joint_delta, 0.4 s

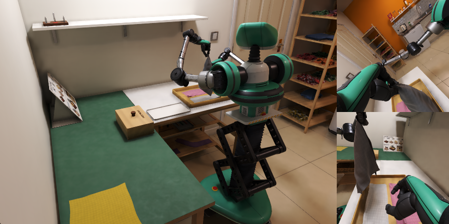R joints 69 21 -30 58 90 -98 -30, 565 -109 193, -43 30 -85, 43 90 10, 17, tips 15 24 124, 15 70 125, 7 44 74, -10 40 66, -22 39 60. L joints 81 27 -35 90 103 -90 -28, 478 29 383, 0 -29 -96, -1 96 -29, 0, tips 14 -37 125, 17 -50 125, 6 -45 63, -11 -43 56, -22 -42 51. Torso joints 246. Base. Camera -952 1008 815, 80 -37 -47, -42 -91 0

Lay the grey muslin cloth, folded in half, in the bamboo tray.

R538464485435496482492499t500500500i500500500m500500499r500500500l500500500 L508470497457528466442500t503479492i504519491m500500500r500500500l500500500 B500500500
